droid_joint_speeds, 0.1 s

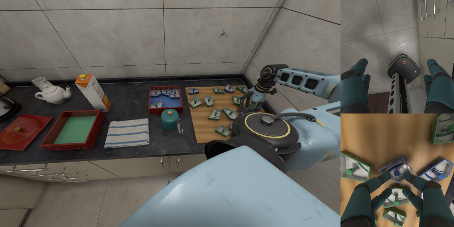R joints 72 128 -95 97 -81 71 1, 155 -649 816, -1 1 -100, -83 56 1, 22, tips 19 -19 131, 19 19 131, -19 19 131, -19 -19 131. L joints 115 109 -96 133 -84 108 -23, 288 406 940, 0 0 -100, 67 -74 0, 112, tips 19 66 131, 19 -66 131, -19 -66 131, -19 66 131. Torso joints 606. Base. Head -40 52. Camera 108 -49 1300, 48 -40 -78, -64 -77 0

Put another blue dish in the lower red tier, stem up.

[0.00, -0.08, -0.15, -0.03, -0.01, -0.16, 0.02, 0.80, 0.000, 0.000, 0.000, 0.000, 0.000, 0.000, 0.000, 0.000, 0.000, 0.000, 0.000, 0.000, 0.00, 0.00, 0.00, 0.00, 0.00, 0.00, 0.00, 0.00, 0.000, 0.000, 0.000, 0.000, 0.000, 0.000, 0.000, 0.000, 0.000, 0.000, 0.000, 0.000, 0.000, 0.000, 0.000, 0.00, 0.00, 0.00]
